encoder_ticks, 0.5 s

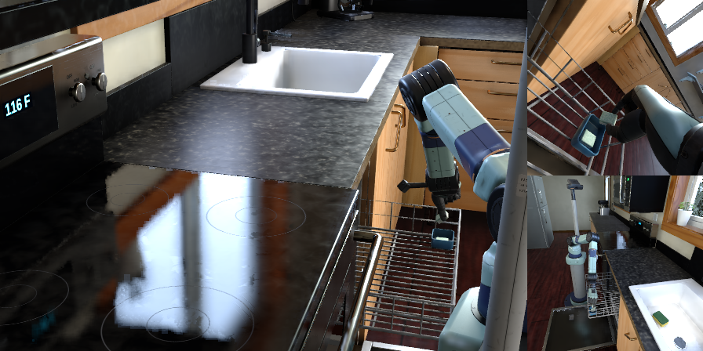R joints -47 71 -29 76 25 -11 -1, 689 306 657, 32 -11 -94, 91 33 26, 11, tips 15 29 124, 15 65 125, 7 45 62, -10 43 56, -22 42 51. Camera -1157 -119 1469, 82 44 -36, 47 -88 1
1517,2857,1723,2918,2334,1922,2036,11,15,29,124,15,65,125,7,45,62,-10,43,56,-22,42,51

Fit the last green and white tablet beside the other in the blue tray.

1530,2919,1739,2882,2340,1885,2044,0,16,41,121,17,55,123,7,45,62,-10,44,55,-22,42,51
